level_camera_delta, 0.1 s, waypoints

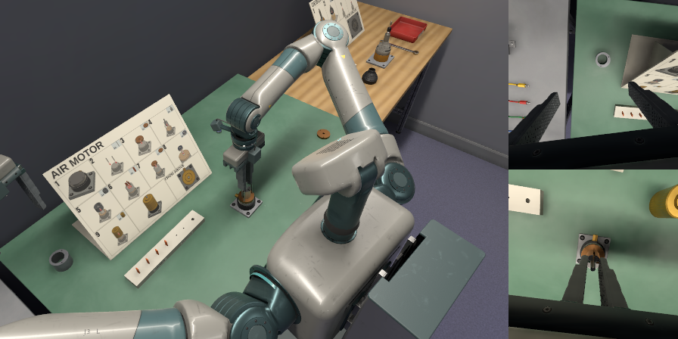R -21 834 696, 0 100 0, 59 0 81, 19. L -516 680 441, 0 100 0, 38 0 92, 119. Camera 1802, 1 74 67, 100 -1 0

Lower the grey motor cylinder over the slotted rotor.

R528445530500500500500 L495569518500471501450
